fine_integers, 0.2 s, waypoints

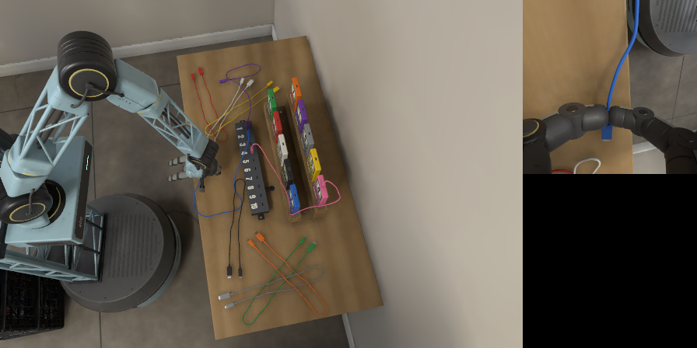R 528 167 32, -18 14 -97, -98 4 19, 0, tips 0 -13 158, 30 111 167, 0 7 161, -30 113 166. Base. Camera 737 -374 1420, 2 35 -94, 100 -6 0
52781,16681,3204,21250,-22360,-3511,0,0,-1322,15827,3034,11147,16737,0,699,16098,-3034,11269,16649,0,0,0

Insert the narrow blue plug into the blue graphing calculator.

52768,16733,3206,21260,-22317,-3500,0,0,-992,15686,3034,10625,17123,0,199,15798,-3034,10570,17087,-10,0,-2
